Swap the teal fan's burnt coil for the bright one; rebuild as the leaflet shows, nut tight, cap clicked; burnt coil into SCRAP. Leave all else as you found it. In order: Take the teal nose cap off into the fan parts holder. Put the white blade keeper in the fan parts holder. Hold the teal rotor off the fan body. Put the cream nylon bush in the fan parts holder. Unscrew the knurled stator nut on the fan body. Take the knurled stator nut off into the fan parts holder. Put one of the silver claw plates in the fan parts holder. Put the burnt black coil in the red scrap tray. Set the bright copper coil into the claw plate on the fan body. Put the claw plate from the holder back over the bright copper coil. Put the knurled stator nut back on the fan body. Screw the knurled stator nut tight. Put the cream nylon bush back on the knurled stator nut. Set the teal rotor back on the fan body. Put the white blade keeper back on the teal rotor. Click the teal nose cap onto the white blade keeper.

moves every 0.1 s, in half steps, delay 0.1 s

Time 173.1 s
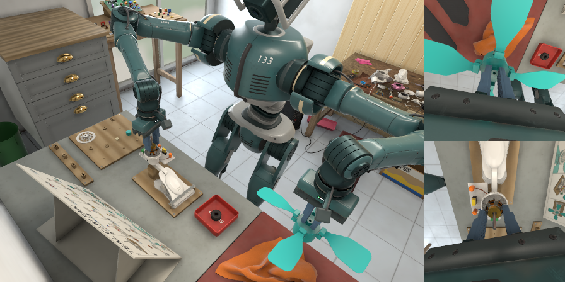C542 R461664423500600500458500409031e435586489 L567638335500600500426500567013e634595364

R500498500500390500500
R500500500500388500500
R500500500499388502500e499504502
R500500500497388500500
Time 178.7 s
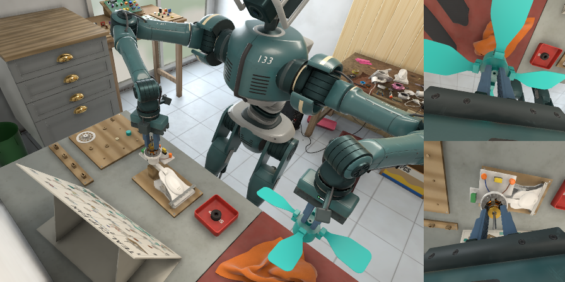C542 R461664423500600500590500456024e434589490 L567638335500600500426500567013e634595364

R500500500501608498500
R500500500500606500500
R500500500500608500500
R500500500500608500500e502488501
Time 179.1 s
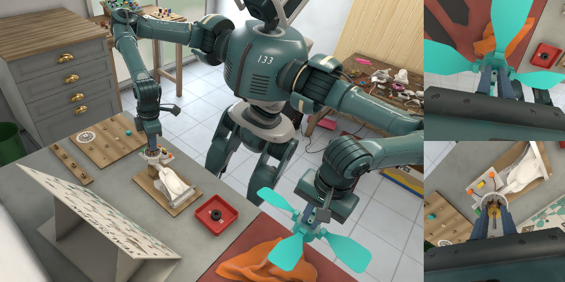C542 R461664423500600500521500402024e435587489 L567638335500600500426500567013e634595364

R500500500500608500500
R500500500501586498500
R499500502501542498500
R499500502500512500500
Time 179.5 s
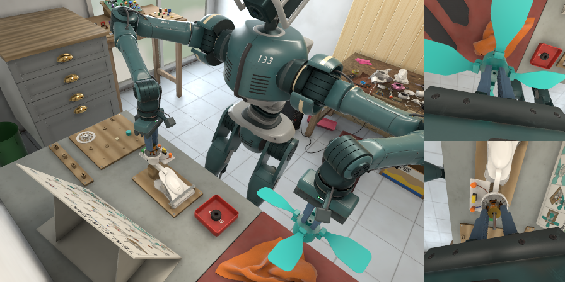C542 R461664423500600500459500409024e435586489 L567638335500600500426500567013e634595364

hold
hold
R500500500500526500500
R500500500500550500500
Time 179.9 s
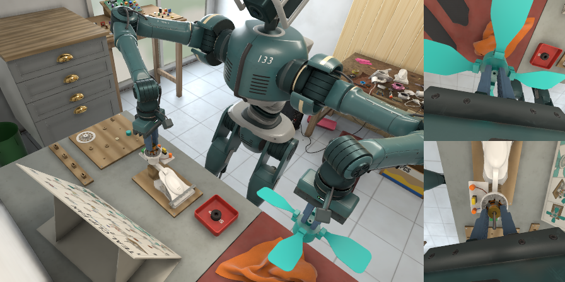C542 R461664423500600500454500411023e435586489 L567638335500600500426500567013e634595364

R500500500500540500500
hold
hold
hold
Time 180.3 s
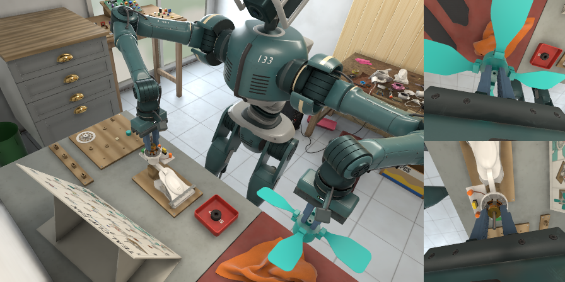C542 R461664423500600500435500424024e435585489 L567638335500600500426500567013e634595364

R500500500500502500510
hold
hold
hold
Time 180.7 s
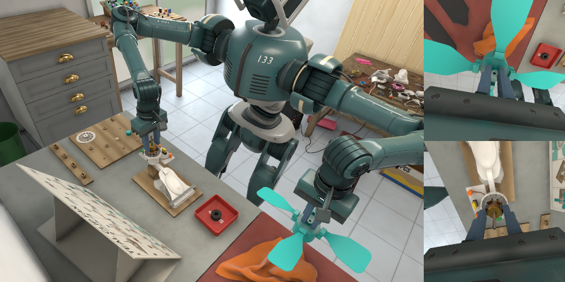C542 R461664423500600500434500425034e435585489 L567638335500600500426500567013e634595364

R500486500
R500460500
R500438500
R500428500
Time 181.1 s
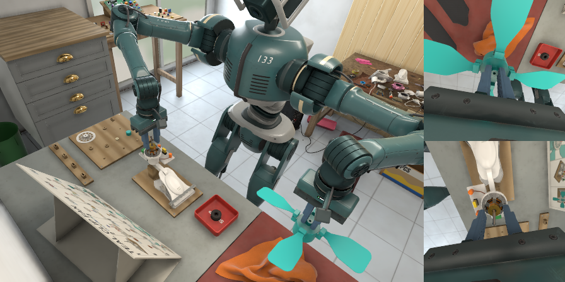C542 R461660423500600500434500425034e435584490 L567638335500600500426500567013e634595364

R494434508500492500500e506468518
R482454519500478500500
R468474533500466500500
R454492547500462500500
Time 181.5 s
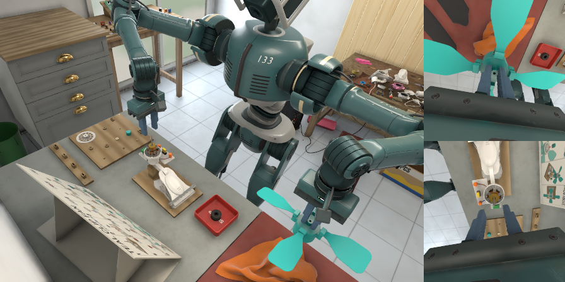C542 R460647425500600500440499420034e436578494 L567638335500600500426500567013e634595364

R445504558500462500500
R442512561502462501500
R442520559502462501500
R443526557500462500500
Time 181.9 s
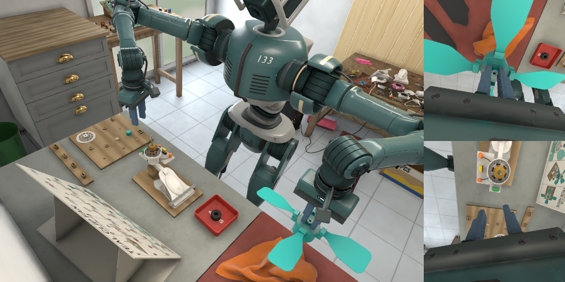C542 R447647438500600500469500405034e433583513 L567638335500600500426500567013e634595364

R445530558500462500500
R446534557500464500500e505524558
R446538554502464501500e507520552
R448542551500462503500e508522548
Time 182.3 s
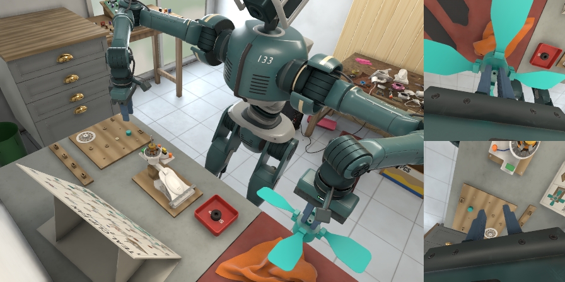C542 R437653449501600500493500400034e434588523 L567638335500600500426500567013e634595364

R451548551499462502500
R454552547500462500500
R456558544500462500500
R460562540499462502500
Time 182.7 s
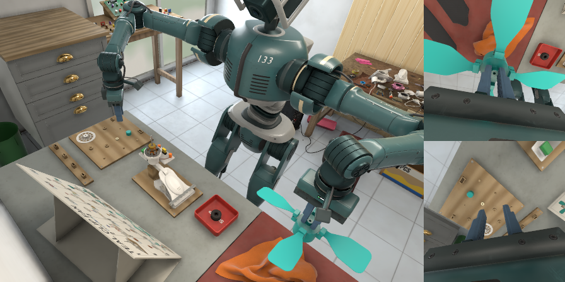C542 R425665461500600500525500403034e436595534 L567638335500600500426500567013e634595364

R465568536500462503500
R470572530502462501500
R477574522500464500500
R483574517499464502500e496516489
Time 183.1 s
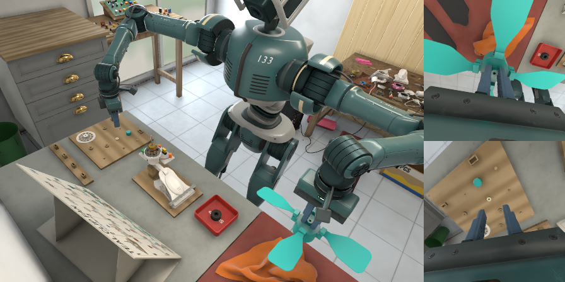C542 R418680469500600501551500414034e436600536 L567638335500600500426500567013e634595364

R491566511499462502500e494510485
R496552505499462502500
R499532502500472500500
R497512500500486500500
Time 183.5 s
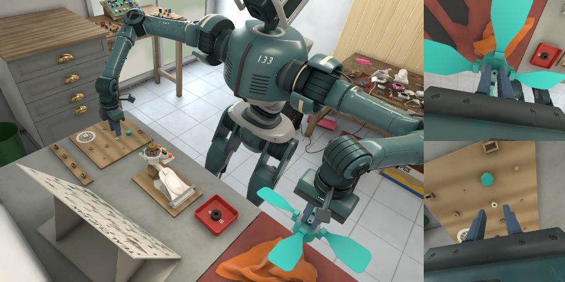C542 R416692471500600500571500429034e435601533 L567638335500600500426500567013e634595364

R500502500
R500500500
hold
R500506500
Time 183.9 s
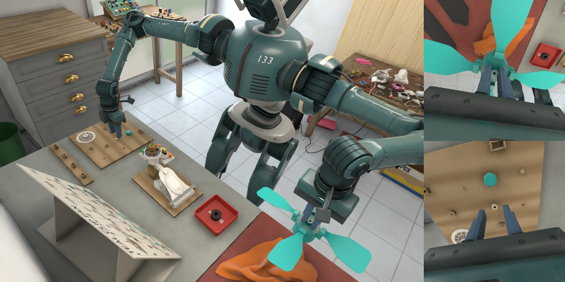C542 R416694471500600500575500434034e435602533 L567638335500600500426500567013e634595364

R501520498
R501530498
R500532500e499518494
R500522500e500518497
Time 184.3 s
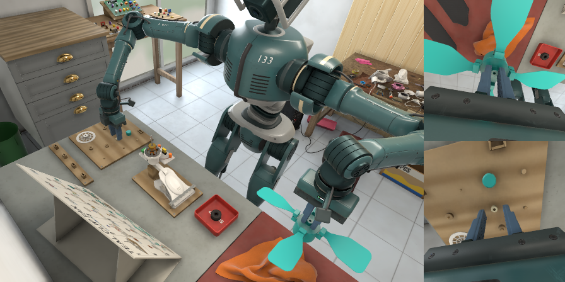C542 R416698471500600500575500434034e434603531 L567638335500600500426500567013e634595364

R502510501
hold
hold
R500500500
R500500500500500500466
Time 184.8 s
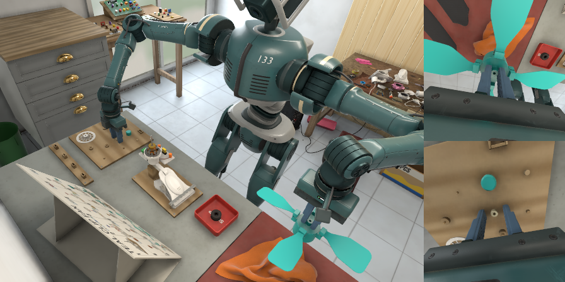C542 R416701471500600500575500434034e434605531 L567638335500600500426500567013e634595364

hold
hold
hold
hold
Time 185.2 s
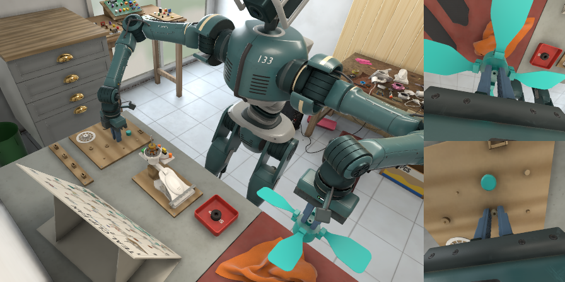C542 R416701471500600500575500434012e434605531 L567638335500600500426500567013e634595364

hold
R500494500
R500482500
R500464500500492500500
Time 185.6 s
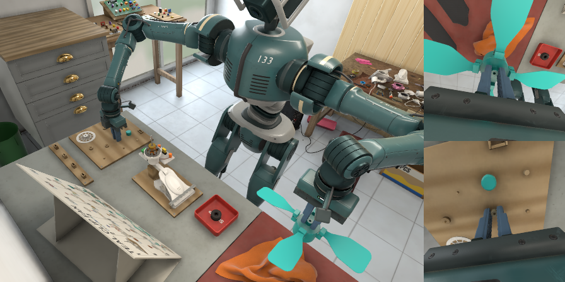C542 R416699471500600500575500434012e435605531 L567638335500600500426500567013e634595364

R503444497500478500500
R506428492500466500500
R513420487500462500500
R519420482500462500500
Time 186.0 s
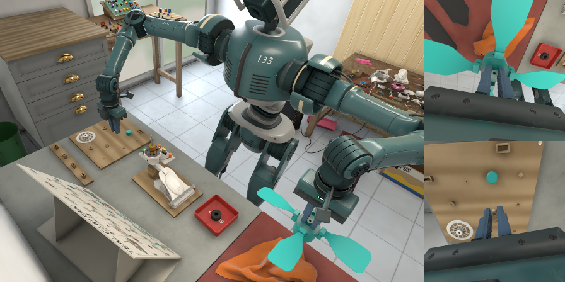C542 R417687469500600500586500448012e436602535 L567638335500600500426500567013e634595364

R523424475500462500500
R527428470500462500500
R533430465501462498500
R540434460501462498500e493470474
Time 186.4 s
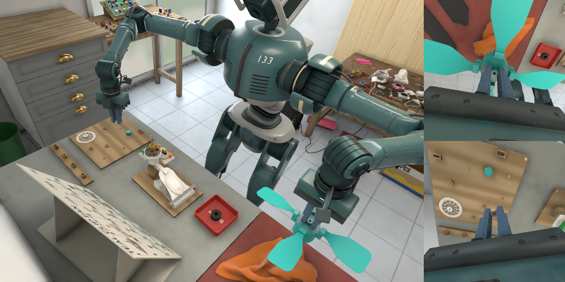C542 R422670464500600499597500475012e436598536 L567638335500600500426500567013e634595364

R544440456500464500500e491472467
R545446454500464500500e490478461
R548452451500462500500e491474454
R549454449500462500500
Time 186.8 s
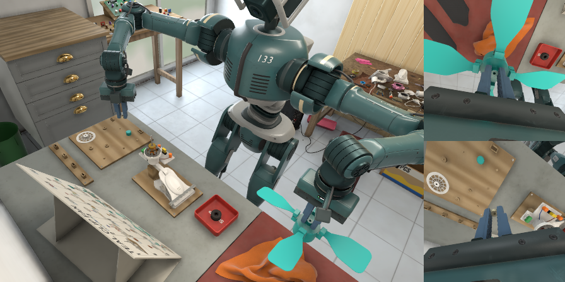C542 R432657454500600500600500503012e434593529 L567638335500600500426500567013e634594364

R551458446500464500500
R554462443500464500500
R554468443500462500500
R557474443501462498500
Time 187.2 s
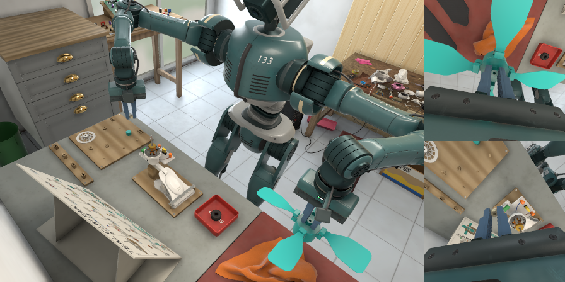C542 R443649442499600500595501531012e433588517 L567638335500600500426500567013e634595364

R558478441498464499500
R558486441498464499500
R554494443500462500500e510484428
R545506451500462500500
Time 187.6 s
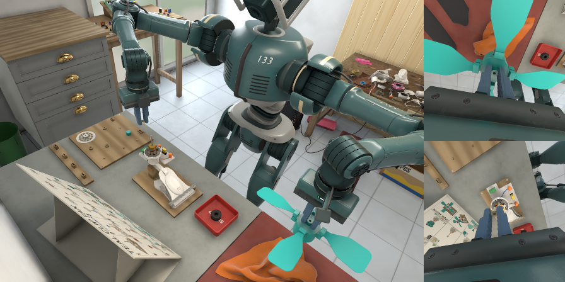C542 R455645429500600500583500556012e433584502 L567638335500600500426500567013e634595364

R532516467498464499500
R517518483498472499500
hold
hold
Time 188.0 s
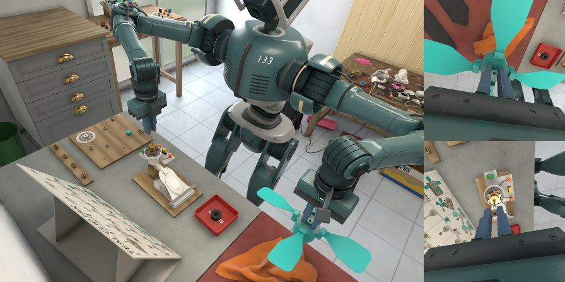C542 R461647423500600500567500574012e434584492 L567638335500600500426500567013e634595364

R500500500500500500500
hold
R500506500
R500516503
R500522503
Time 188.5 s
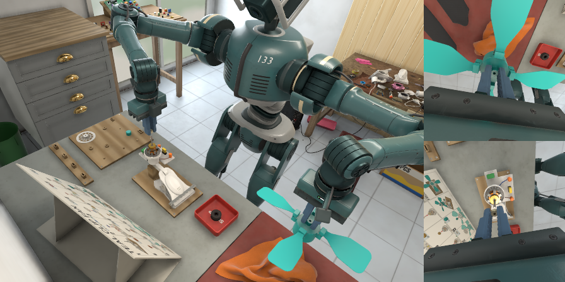C542 R461649423500600500567500574012e434585492 L567638335500600500426500567013e634595364

R499522502
R500516500
R500508500
hold
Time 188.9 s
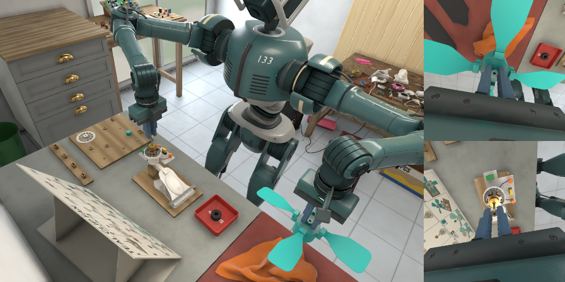C542 R461652423500600500567500574012e434587492 L567638335500600500426500567013e634595364

hold
R500500500
R500504500
R500522500
R500542500
R500546500
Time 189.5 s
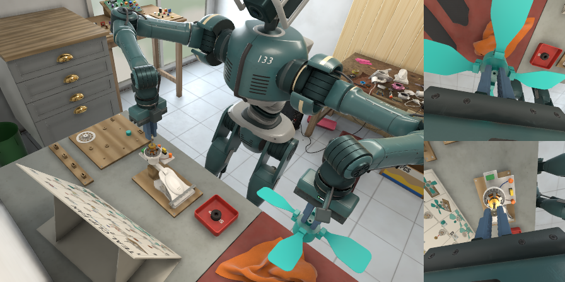C542 R461656423500600500567500574012e434589491 L567638335500600500426500567013e634595364

R500538500
R500522500
hold
hold
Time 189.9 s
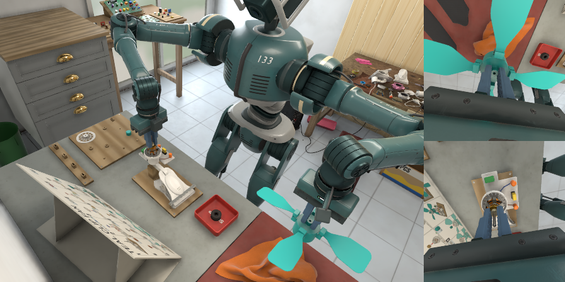C542 R461662423500600500567500574012e433591491 L567638335500600500426500567013e634595364

R500502500500500500520
hold
hold
hold
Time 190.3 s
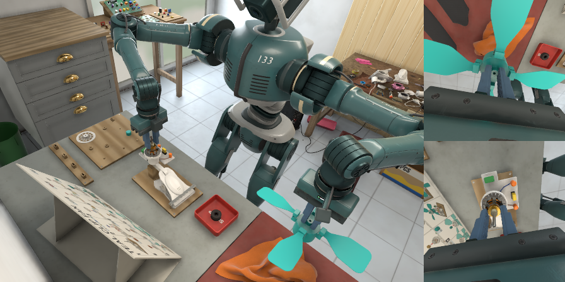C542 R461662423500600500567500574029e433592491 L567638335500600500426500567013e634595364

R500496500 L497496503
R500474500 L481484518
R500452500 L458472536
R500438500e505466507 L436470554
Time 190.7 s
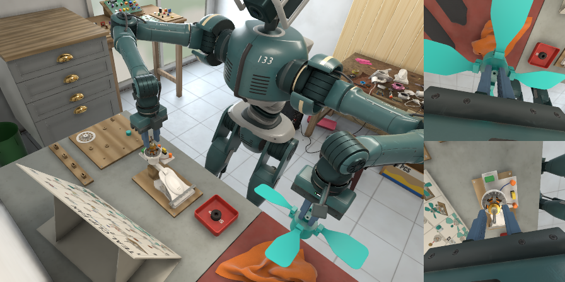C542 R461659423500600500567500574032e434591491 L564636338500600500426500567013e633594364

R496436502500498500500e505464509 L421476565
R480448512500488500500 L416484571
R459464526500478500500 L414488574e428460478
R434480540500474500500 L412492573e423458481
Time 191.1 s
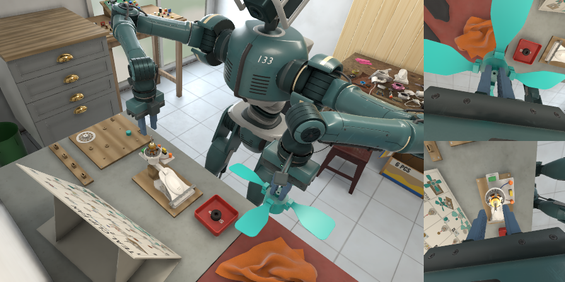C542 R458647425500600500563500578032e434584494 L547631351500600500426500567013e622588359

R418494550500474500500 L414492572
R412506555500474500500 L414494572
R412512555500474500500 L412496573
R412518555500474500500 L414498572500500500500e401468502
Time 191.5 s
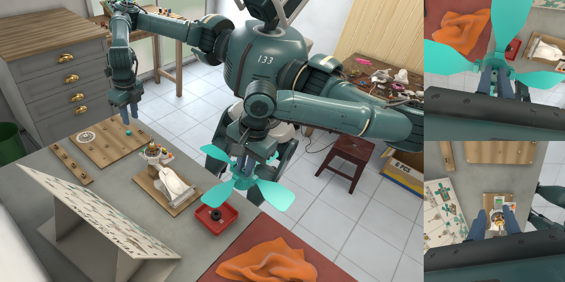C542 R439646437501600500544500590032e432588512 L525630369500600500426500568013e599578355

R413522553500472503500 L415500573e399468511
R413526553500472503500 L414500572e398476515
R414528552500474500500 L414500572e398482521
R417534551500474500500 L415504570e399486529
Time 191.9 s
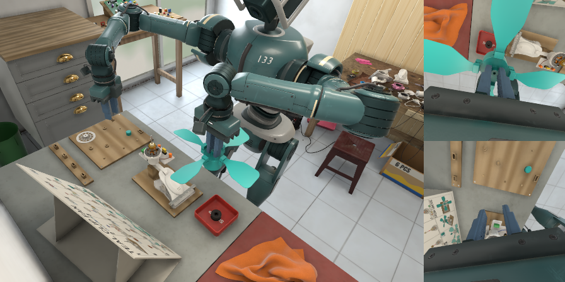C542 R422651447500600500527500596032e433592520 L509630383500600500426500568013e582573357

R418540550500472503500 L414504572e401490536
R420544548500472503500 L414504572e402496541
R423548548500474500500 L415506570e404500548
R425554545500474500500 L414510572e406504555
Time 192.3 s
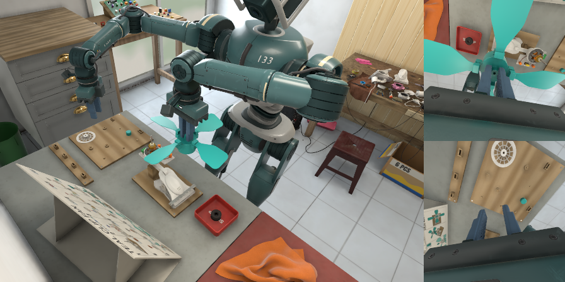C542 R405660458500600500508500600032e433596526 L490631398500600500426500568013e560571364

R428562544500474503500 L414512572e411508562
R436570541500472503500 L415514570e415514567
R443576536499472502500 L417520567e419520571
R453584526499474502500 L429528556e433524564
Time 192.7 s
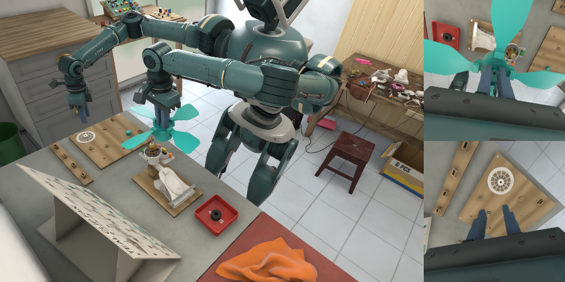C542 R390674468500600500487500599032e433600526 L471634414501600500426500568013e540573378

R465588521500474503500 L448536542
R481576510502474501500 L472542521
R492556504500474500500 L491546505
R497530500499484502500 L500544497
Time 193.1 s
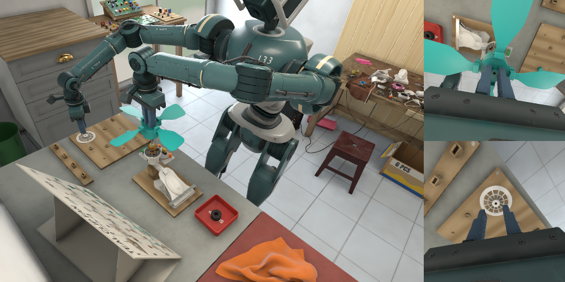C542 R384691472501600500468500595032e432607521 L462642422500600500426500568013e529578388

L501536498
L501520498
hold
hold
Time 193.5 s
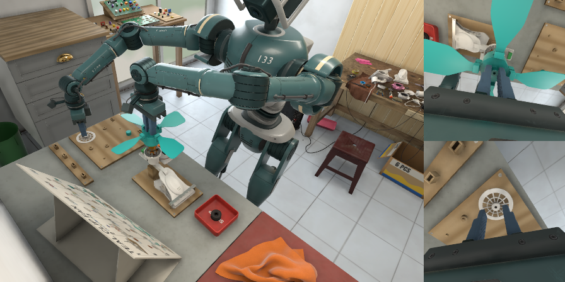C542 R383694472500600500464500593032e432609520 L462648421500600500426500568013e528582388

hold
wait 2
R500514503 L498504499
R501526506 L498510499
R499532504 L500516500
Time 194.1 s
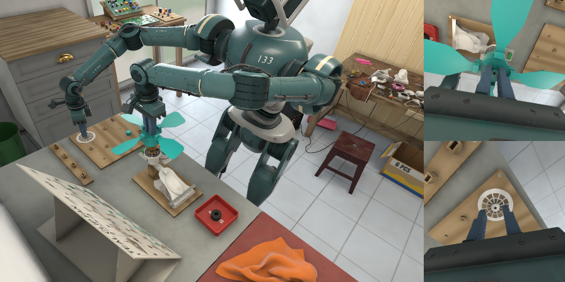C542 R383696472500600500464500593032e432610520 L462649421500600500426500568013e528583388

R499528502 L500518500
R501516498 L500512500
R501506498
hold
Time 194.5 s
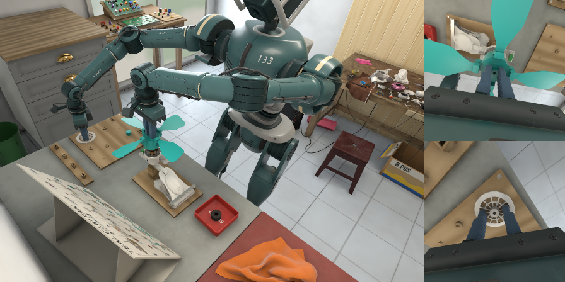C542 R383700473500600500464500593032e432612519 L462652421500600500426500568013e527584388

L500500500
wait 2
L500502500
L500518500
L500534500
L500536500
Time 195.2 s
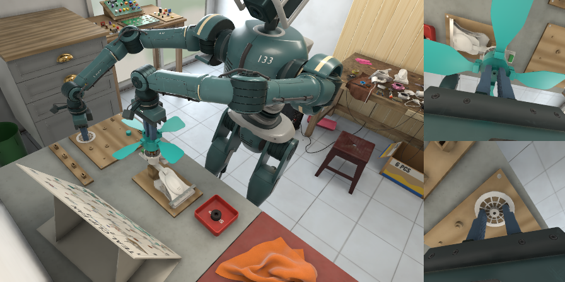C542 R383700473500600500464500593032e432612519 L462656421500600500426500568013e527586387

L500530500
L500518500
hold
hold
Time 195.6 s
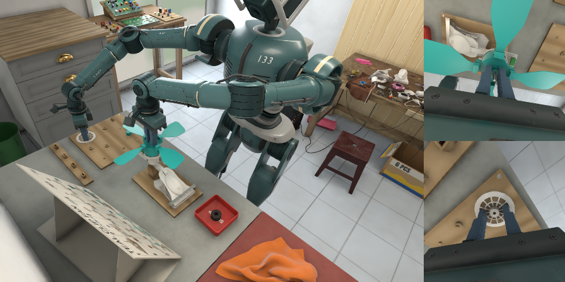C542 R383700473500600500464500593032e432612519 L462660421500600500426500568013e527588387

R500502500500500500468 L500502500500500500515
hold
hold
hold
hold
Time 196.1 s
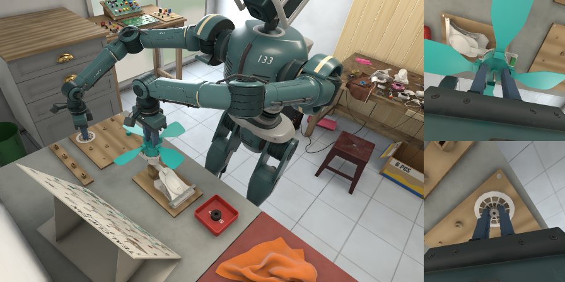C542 R383700473500600500464500593017e432612519 L462660421500600500426500568028e526588387

hold
R500494500 L497476500
R499484502 L497436500
R500460500500498500500 L512410492
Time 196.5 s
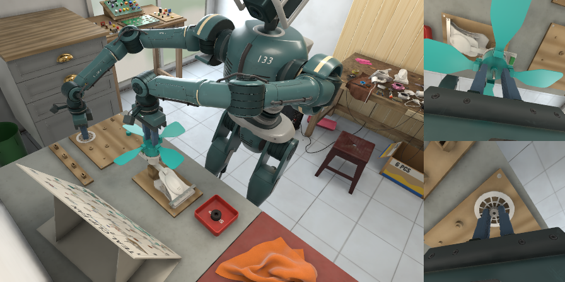C542 R383699473500600500464500593017e432612519 L462654421500600500426500568028e527585387

R507430495500492500500e499464520 L533410478e536444475
R517410488500490500500e501456527 L554424462e552446458
R531406481501490498500 L570444449e567458443
R543410476501488498500 L579460441e577470437
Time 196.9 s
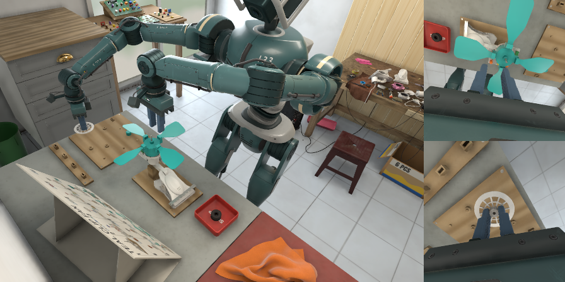C542 R386684471500600500459500591017e432606523 L470638415499600500426500568028e534576382

R552418468501488498500 L586472436e584478437
R561426462500490500500 L589480435
R568432457500490500500 L590486434
R572440456501488498500 L590492434
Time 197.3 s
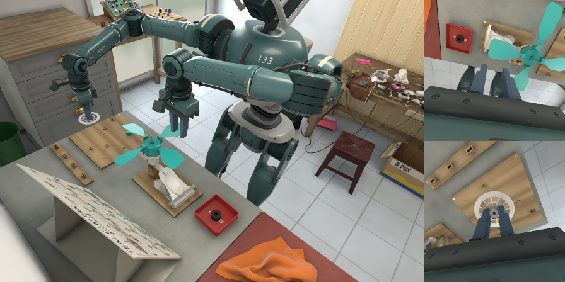C542 R398667464499600500452500588017e433599528 L489632402499600500426499568028e552571369

R576446451500488497500 L590496434
R579452451500490497500 L590504434e599508464
R580456449500490500500 L589514435e601514471
R583462449500488500500 L575524445e586522477
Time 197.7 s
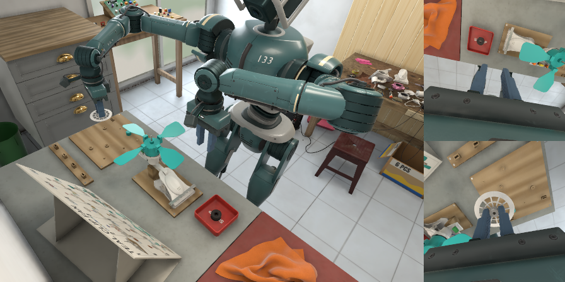C542 R414655453500600500445500583017e433595526 L508632388499600500426499568028e574572359

R584466447501488498500 L553532460e559526484
R584470447500490497500 L529528477e532516492
R584474447498490499500e498478449 L510516490
R586478448500488500500e500474443
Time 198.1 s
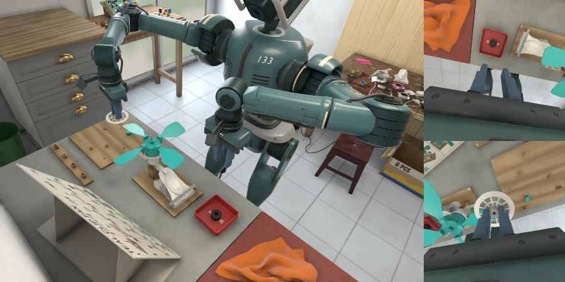C542 R432648442500600500438500578017e432591517 L518638380500600500426500568028e588577355

R588482445501488498500 L500500500
R588490445500490497500
R588498445498490499500
R575508452500488500500
